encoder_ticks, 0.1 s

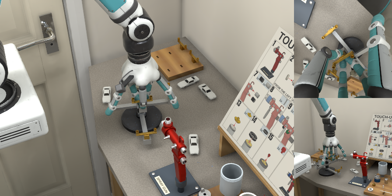R joints 6 15 132 -1 33 -77, 439 -42 126, 0 -1 -100, 31 95 -1, 8, tips 0 -14 146, 95 -31 143, 8 9 146, -7 9 146, -89 -29 145. Torso joints 759. Base. Camera 68 -989 1030, 28 70 -66, 91 -41 -4
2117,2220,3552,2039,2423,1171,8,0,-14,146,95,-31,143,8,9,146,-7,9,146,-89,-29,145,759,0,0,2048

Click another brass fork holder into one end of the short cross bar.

2120,2228,3545,2040,2421,1167,0,0,-3,140,99,-32,140,4,0,141,-5,1,142,-89,-29,146,758,0,0,2048
